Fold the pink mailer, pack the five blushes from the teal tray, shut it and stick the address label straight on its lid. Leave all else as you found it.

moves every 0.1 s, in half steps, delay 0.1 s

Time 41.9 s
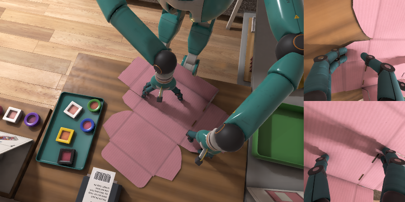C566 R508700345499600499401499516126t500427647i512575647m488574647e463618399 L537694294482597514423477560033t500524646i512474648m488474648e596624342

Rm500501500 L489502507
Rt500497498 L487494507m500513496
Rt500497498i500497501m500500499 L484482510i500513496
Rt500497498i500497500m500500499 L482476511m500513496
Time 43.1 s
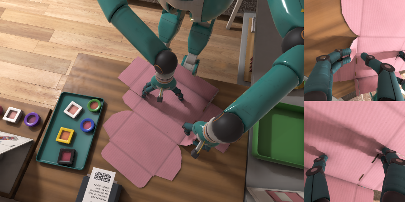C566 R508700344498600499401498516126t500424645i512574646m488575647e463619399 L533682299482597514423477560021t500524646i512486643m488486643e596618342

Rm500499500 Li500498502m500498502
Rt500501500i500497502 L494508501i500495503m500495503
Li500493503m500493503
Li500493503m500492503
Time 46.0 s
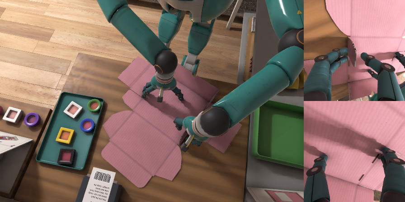C566 R508700344498600498401498516126t500424645i512575647m488575646e463618399 L528684302482597514423477560030t500524646i512477647m488477647e595619342

Rt500506502i500494502m500493503 L501440504494500491500
L500480502
L500504498
Rm500493502
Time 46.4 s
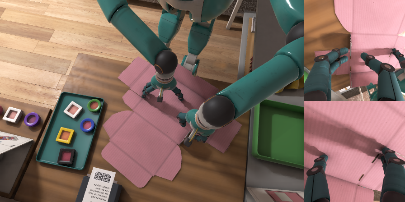C566 R508700344498600498401498516126t500424645i512574647m488575647e463618399 L529674303487599510422483561030t500524646i512477647m488477647e597613342

R495520505t500508502i500493501m500492501 L498502499t500504500i500496500m500496500
R494478510502500500500t500514501i500487500m500486500 L502496510496500499500t500512500i500487500m500488500
R493432520502506500500i500488500 L505488519491500496500t500520500i500480500m500480500
R490408542499530496500t500510499i500490499m500489499 L507482527488500495500t500525500i500475500m500475500
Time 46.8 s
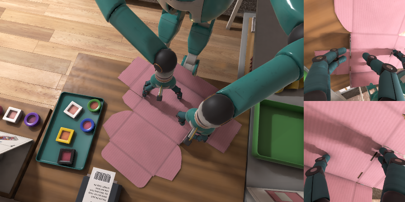C566 R507697346498600499401498516114t500434646i512565648m488565647e462617399 L529674304487599509422485561045t500532646i512470647m488470647e598612342

R487420569496556493500t500506499i500490499m500489499 L506484532490500492500t500524500i500473500m500473500
R482440585496572491500t500505500i500489500m500488500 L507490529490500492500t500527499i500473499m500473499
R481448589497578488500t500505500i500488500m500487500 L507488527490500494500t500521500i500477499m500477499
R482452591497580488500t500507500i500488500m500487500 L507488527490500494500i500485499m500485499
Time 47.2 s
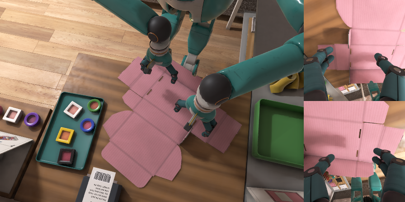C566 R504680360502600495417505555092t500442646i512552647m488551646e447604405 L531670310492600500422494562110t500564646i512437647m488437647e602608343

R485458586498580490500t500508500i500488500m500488500 L504490534492500494500
R497482563499576494500t500509500i500488500m500488500 L491502564495500495500t500505499e507486502
R511506536501570498500t500509500i500488500m500488500 L479518596t500503499
R518518522504566499500t500509500i500488500m500488500e517496487 L475536603
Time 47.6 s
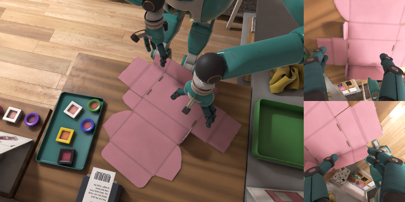C566 R503674376504599489460511591068t500452646i512538647m488536646e435596413 L530669322496600494422501562126t500574646i512426646m488426646e605605343

R519516520502566500500t500509500i500488500m500489500 L477554590
R519516520502566500500t500511500i500495500m500495500 L484580558502500501500
R518518522502566500500t500512500i500495500m500496500 L490600525
R518518520502566500500t500512500i500496500 L497602505
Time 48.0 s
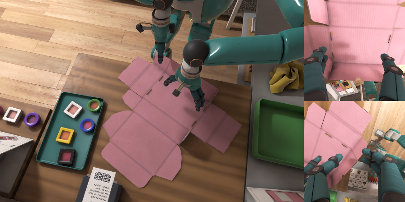C566 R507677380499599489508511599045t500464646i512527647m488525646e440596410 L526682337496600494421500562126t500575645i512426646m488426646e603610342

R518516520500566500500t500504499i500496499m500496499 L500588500
R520516522500566500500t500512496i500488497m500489497 L500568502
R519516520502560500500t500503499i500499500m500499500 L500548502
R511510512502538500500t500509498i500495499m500496499 L502526500
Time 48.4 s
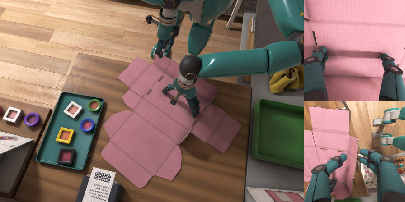C566 R511680385494599491553511584025t500476644i512518645m488518645e444598407 L525698338496600494421500562126t500575645i512425646m488424646e600620342

Rt500499502i500505502m500505502 Lm500502501
R499502496500502500500i500504501 Li500501501m500503502
R499502496 Lt500500501
L504526499i500502501m500504502
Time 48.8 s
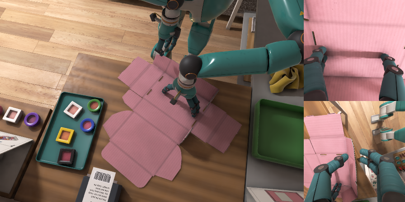C566 R512681386494599492562510578028t500476645i512522647m488522647e446599406 L525698338495600494421500562126t500575645i512425646m488424646e600620343

hold
Lm500505502
Li500502500
R497500495 Lm500505502
R496500493
Li500502501m500506502
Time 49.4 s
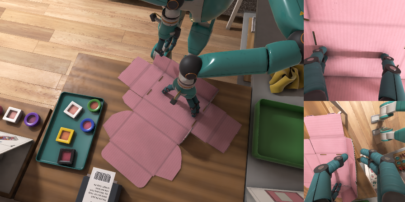C566 R512681386494599492562511578030t500476646i512523647m488522647e446600406 L525698337495600494421500562126t500575646i512426646m488424646e600620342

hold
Lt500499500
Lm500507503
R493524489e502506500
R484566477
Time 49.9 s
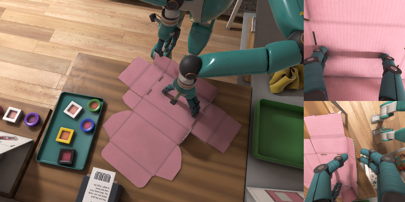C566 R511681385494599492562511578030t500476646i512523647m488522647e446600406 L525698337496600494421500562126t500576645i512426646m488424646e600620342

R469580467498488500500 Lm500508504
R455560462493470504500
R456528457485452508500 Lt500498501
R470508462481436507500 Lm500509503
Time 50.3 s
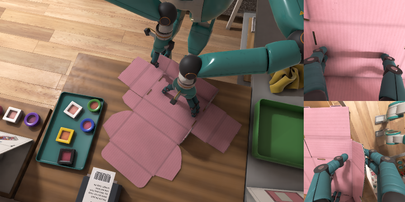C566 R505694380493599489554513583030t500476646i512523647m488522647e444607406 L525698337496600494421500562126t500576645i512426647m488424646e600620343

R485498467479428505500e481480513
R494496468476426504500e479478514
R499498471478426502500e475486517 Lm500509503
R503498472479426499500i500498500e472490519 Lt500497501m500510503
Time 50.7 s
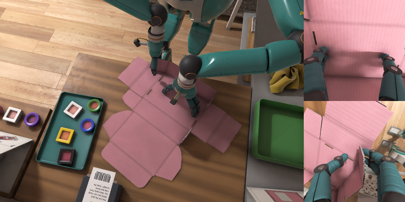C566 R502695372499596472506528596031t500476646i512524647m488523647e440604409 L525698337496600494421500562126t500576645i512426647m488425646e600620343

R507496469481426497500e474486521
R512498472486426495500e485482514
R512500474490428494500m500499499e496476507 Lm500511504
R515502478495436495500e515466494 Lt500496502
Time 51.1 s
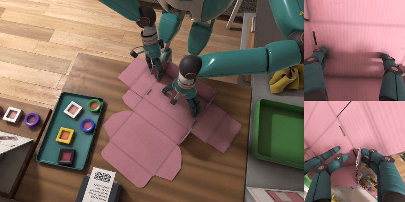C566 R504694367519592464457540581030t500476646i512523647m488523647e435600413 L525698337496600494421500562126t500576645i512426647m488425646e600620343

R515500480497442497500i500498499e528462487
R521500478497446497500 Lm500512505
R530500474495448495500e504526493
R541500475493454489500m500500501e485568500 Lt500495502
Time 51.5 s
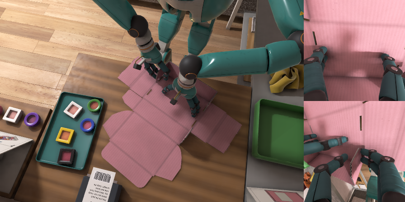C566 R508694363535590474428544553030t500476646i512522646m488523646e439595411 L525698337496600494421500562126t500576645i512426647m488425646e600620342

R553498482492474484500i500501500e484570502
R555500490491492480500e497546497 Lm500513504
R535500493
R512502497 Lm500514505
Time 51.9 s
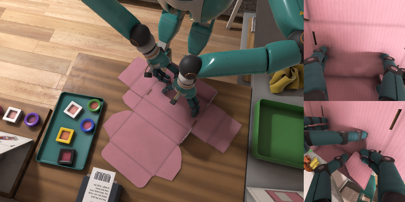C566 R518693360549584478423554535030t500476646i512522646m488525647e437606410 L525698337496600494421500562126t500576645i512426647m488424646e600620343

R501500498m500498499 Li500501501
Lt500494503
Lm500514505
Li500501500m500515505
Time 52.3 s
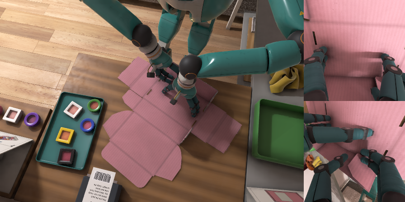C566 R520693360551583477424556534030t500476646i512523646m488523647e438607410 L525698337496600494421500562126t500576645i512426647m488425646e600620342

R500504498
Lt500494502
R500504498
Lm500516505
hold
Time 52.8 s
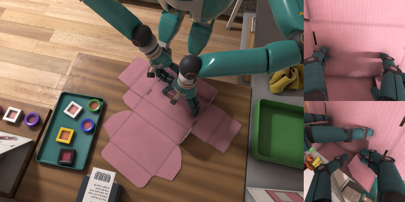C566 R520694360551583477424556534029t500476646i512523646m488522646e438607410 L525698337496600494421500562126t500576645i512426647m488425646e600620342

Lt500493502
R475492506507508511500m500501500
R441476519515518527500 Lt500493503m500517505
R445444528517522533500
R476416537517524527500 Lt500492503
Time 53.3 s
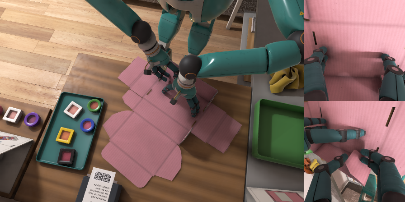C566 R514691362542588478422547542030t500475646i512523646m488522646e438600411 L525698337496600494421500562126t500576645i512426647m488425646e600620342

R474418546513522519500 Lt500492503m500517505
R444440555509520512500e475430548 Lt500492503
R415464563508518506500e449450567 Lm500518505
R402476562505516505500e434464581 Lt500491504m500518506
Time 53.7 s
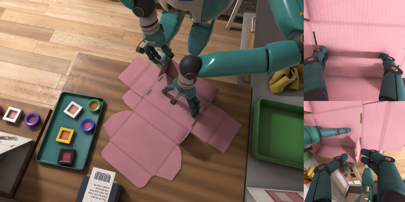C566 R505675372524595481425531558030t500475646i512523646m488523646e437581417 L525698337496600494421500562126t500576645i512426647m488425646e600620343

R428490543505510503500e451482560
R469496516502504501500e482494525 Lm500519506
hold
hold
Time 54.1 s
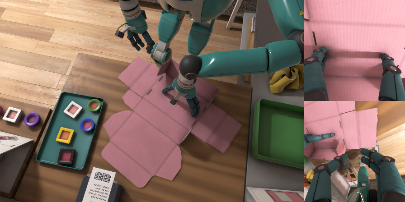C566 R491672382521596481429528565030t500476646i512523646m488523646e427576429 L525698337495600494421500562126t500575646i512426647m488424646e600620342

Lt500491503m500520506
hold
R494512501500500498500t500494500i500506501m500506501
R480540518494500493500t500486500i500515501m500515501 Lm500521506
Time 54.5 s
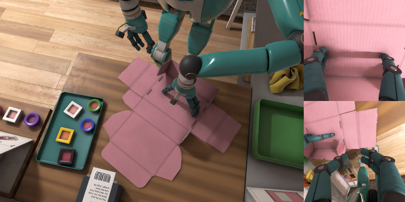C566 R491672381521596481429528565030t500475646i512523646m488523646e427576429 L525698337496600494421500562126t500576645i512426647m488425646e600620342

R465566534488500486500t500487500i500514500m500514500
R461578541485500483500
R466568535488500486500 Lt500490503m500521506
R480538519494500493500
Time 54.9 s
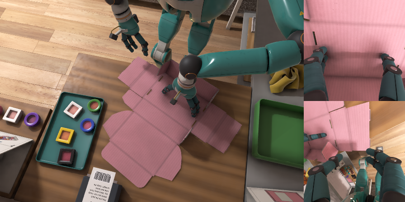C566 R485685389529592473432540562058t500462646i512537647m488537647e418585435 L525698337496600494421500562126t500576645i512426647m488425646e600620342

R495512503497500497500t500499500 Lm500522506
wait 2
Lt500489504
Lm500523506
hold
R500502498
R503526497 Lt500488505m500523507
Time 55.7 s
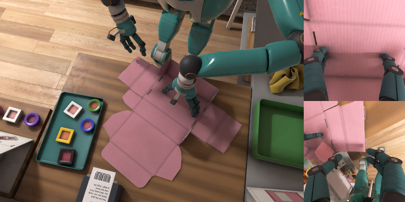C566 R483688391532590471433543561059t500461646i512538646m488538647e414591439 L525698337496600494421500562126t500576645i512426647m488425646e600620342

R510556498e502548477 Li500500501
R515570494500502500500e505562470 Li500500501m500524507
R522564488 Li500501500
R531544482
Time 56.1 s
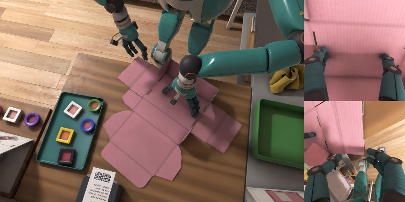C566 R485697390531590471433543561060t500461646i512538646m488538647e415599435 L525698337496600494421500562126t500575646i512426647m488425646e600620343

R536518470 Lt500488504i500500499
R530490470
R519470479500498498500
R509452479497498497500e507456496 Lm500525506
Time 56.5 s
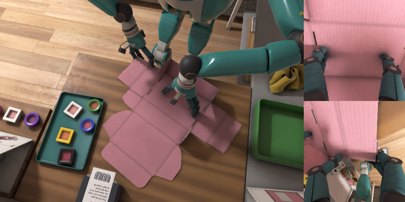C566 R492702386531591471433542561060t500461646i512539646m488538647e419605428 L525698337496600494421500562126t500575646i512426646m488425646e600620343

R504442474497496497500e505442503
R505432470497494495500e510438506
R513424468494494493500i500497501e510434508
R525428467494494493500e518442498 Lm500526507
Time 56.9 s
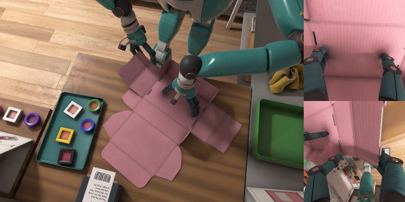C566 R494690381534589470433546559060t500461646i512539646m488538646e420595429 L525698337496600494421500562126t500575646i512426646m488425646e600620343

R537432466496492493500i500499500
R547438459496492493500
R554446453494494493500
R560462450494494493500m500498500
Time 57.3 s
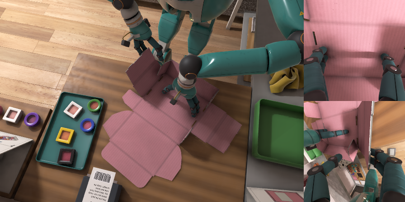C566 R501675374540586468433551554061t500461646i512539647m488539647e425585427 L525698337496600494421500562126t500575646i512426646m488425646e600620342

R563474449494494493500i500498500e540496461 Lt500488503
R548486461497496495500
R520494481 Lm500527507
Rm500499500
